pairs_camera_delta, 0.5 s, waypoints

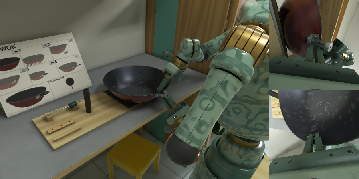R 114 -3 882, -53 79 30, 44 -4 90, 9. L 129 25 881, -53 -80 27, 48 -55 -68, 8. Base. Camera 537, 1 -87 -50

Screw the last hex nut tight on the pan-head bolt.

R: position x=+0 y=+0 z=+0 rotation rx=-0.1 ry=-0.1 rz=+0.0 grip=-3 | L: position x=+0 y=+0 z=+0 rotation rx=-2.0 ry=-3.0 rz=+1.2 grip=+15 | base forward=+0 left=+0 turn_left=+0.0
